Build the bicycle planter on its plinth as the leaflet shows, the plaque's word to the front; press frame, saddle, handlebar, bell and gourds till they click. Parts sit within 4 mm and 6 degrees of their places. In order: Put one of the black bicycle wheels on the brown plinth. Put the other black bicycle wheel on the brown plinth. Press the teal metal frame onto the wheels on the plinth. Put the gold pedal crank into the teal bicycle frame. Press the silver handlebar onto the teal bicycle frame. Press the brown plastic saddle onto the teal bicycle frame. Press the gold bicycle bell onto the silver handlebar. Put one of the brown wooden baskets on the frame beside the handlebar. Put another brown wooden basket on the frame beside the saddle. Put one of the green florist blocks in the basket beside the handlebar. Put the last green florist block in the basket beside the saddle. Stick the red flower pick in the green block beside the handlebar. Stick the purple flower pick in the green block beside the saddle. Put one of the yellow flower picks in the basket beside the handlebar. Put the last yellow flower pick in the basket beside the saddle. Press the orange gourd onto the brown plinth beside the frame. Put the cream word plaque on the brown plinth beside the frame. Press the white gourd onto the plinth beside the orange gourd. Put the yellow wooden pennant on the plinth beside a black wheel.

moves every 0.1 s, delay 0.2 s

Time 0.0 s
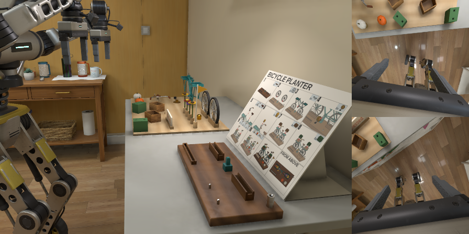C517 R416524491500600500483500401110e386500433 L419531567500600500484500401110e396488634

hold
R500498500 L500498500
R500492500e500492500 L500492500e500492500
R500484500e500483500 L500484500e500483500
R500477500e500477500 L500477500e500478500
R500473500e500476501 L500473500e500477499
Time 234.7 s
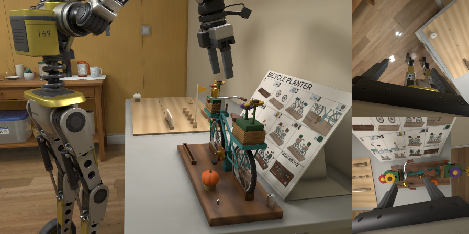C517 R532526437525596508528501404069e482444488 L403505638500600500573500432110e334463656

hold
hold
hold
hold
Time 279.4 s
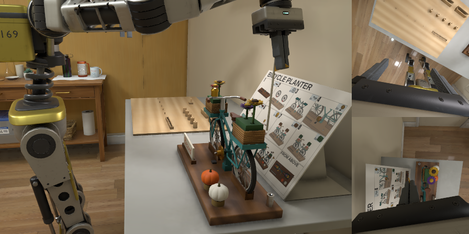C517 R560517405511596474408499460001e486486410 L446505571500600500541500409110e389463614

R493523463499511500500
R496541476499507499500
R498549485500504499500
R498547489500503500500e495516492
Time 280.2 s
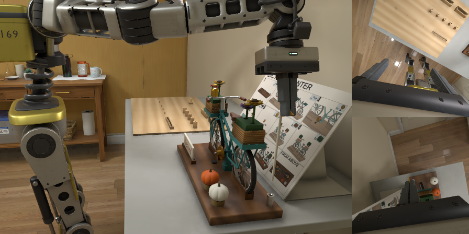C517 R555538380504595470401499485001e482493402 L446505571500600500541500409110e389463614

hold
hold
R501501501
R501503501
R501505502
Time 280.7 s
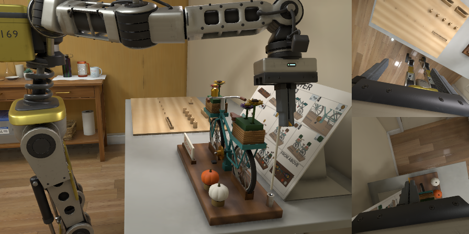C517 R555542379504595471401499485001e481495402 L446505571500600500541500409110e389463614

R500506501
R500506501
R500506500
R500506500
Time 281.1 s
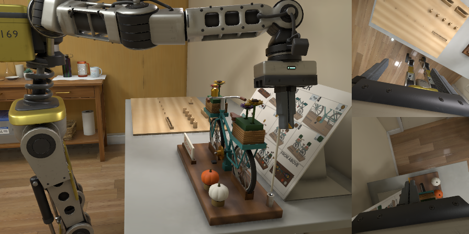C517 R555544379504595471401499485001e481495402 L446505571500600500541500409110e389463614

R500506500
R500506500
R500506500
R500505500
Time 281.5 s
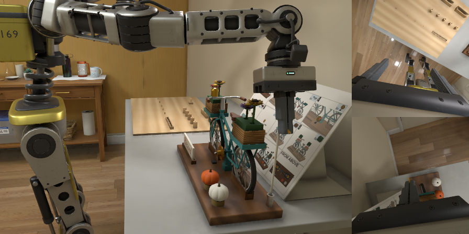C517 R555546379504595471401499485001e481496402 L446505571500600500541500409110e389463614

R500505500
R500506499
R500506499
R500506500
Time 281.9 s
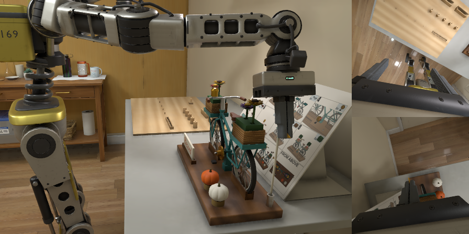C517 R555549379504595471401499485001e481497403 L446505571500600500541500409110e389463614

R500506500
R500506500
R500505500
hold
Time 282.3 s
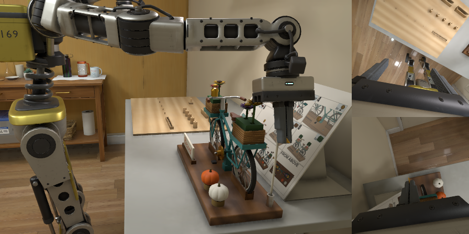C517 R555551379504595470401499485001e481498403 L446505571500600500541500409110e389463614

hold
hold
hold
R500501500500501500525
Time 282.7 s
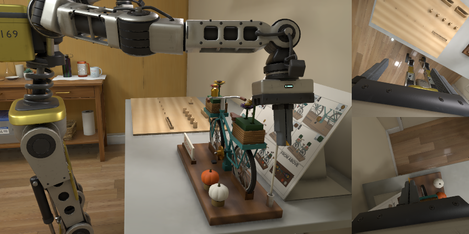C517 R555552379504595470401499485001e481499403 L446505571500600500541500409110e389463614

hold
R500501500500500500500
hold
hold
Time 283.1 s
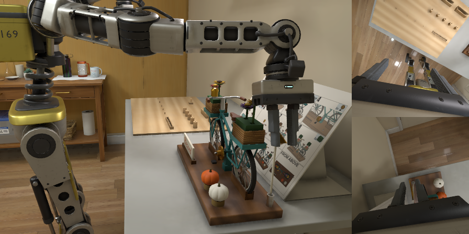C517 R555553379504595470401499486026e481499403 L446505571500600500541500409110e389463614

R500492502
R499482505
R497468507
R495458507
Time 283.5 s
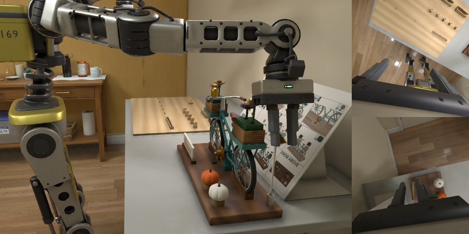C517 R555552380504595470401499485026e481499403 L446505571500600500541500409110e389463614

R487454506
R476456506500500500540
R469458505500500500540e478487472
R467459505500500500540
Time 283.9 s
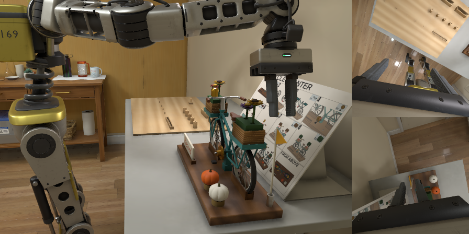C517 R552535383504595470401500485026e479494399 L446505571500600500541500409110e389463614

R469462504500500501540
R473468504501500501529
R483480503
R493492501
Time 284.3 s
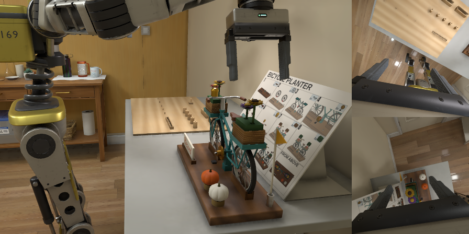C517 R539518385505595470401500485106e470489389 L446505571500600500541500409110e389463614

R499499500
hold
hold
hold
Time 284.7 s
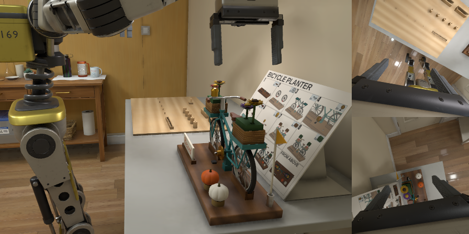C517 R535513386504596471401500485110e468488387 L446505571500600500541500409110e389463614

hold
hold
hold
hold
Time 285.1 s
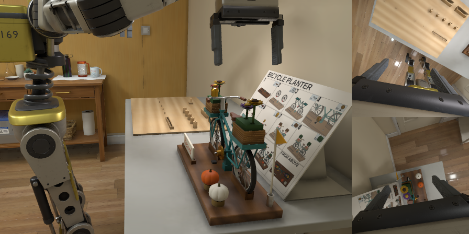C517 R535513386504596471401500485110e468488387 L446505571500600500541500409110e389463614

hold
hold
hold
hold
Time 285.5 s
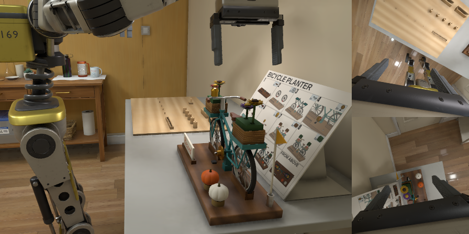C517 R535513386504596471401500485110e468488387 L446505571500600500541500409110e389463614

done
